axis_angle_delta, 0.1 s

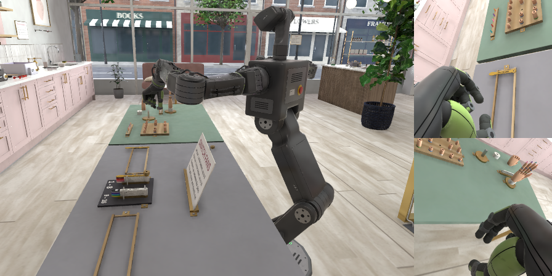R 436 -372 267, 1 0 -100, 98 20 1, 33, tips 15 23 124, 24 70 126, 6 71 125, -10 40 66, -22 39 60. L 428 370 267, 0 0 -100, -98 19 0, 8, tips 17 -30 107, 18 -64 108, 7 -43 74, -10 -40 66, -22 -39 60. Base. Camera -541 1206 561, 59 -74 -32, -78 -63 2

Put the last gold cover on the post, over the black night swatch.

right position: 0.1 0.0 0.0; rotation: -0.71 0.70 -0.08 0.1; thumb: 0.0 -0.1 0.0; index: 0.0 0.0 0.0; middle: 0.0 -0.1 0.0; ring: 0.0 0.0 0.0; little: 0.0 0.0 0.0
left position: 0.1 0.0 0.0; gripper: 0.8; thumb: 0.0 0.0 0.0; index: 0.0 0.0 0.0; middle: 0.0 0.0 0.0; ring: 0.0 0.0 0.0; little: 0.1 0.0 0.0
base: -0.1 0.0 -4.9
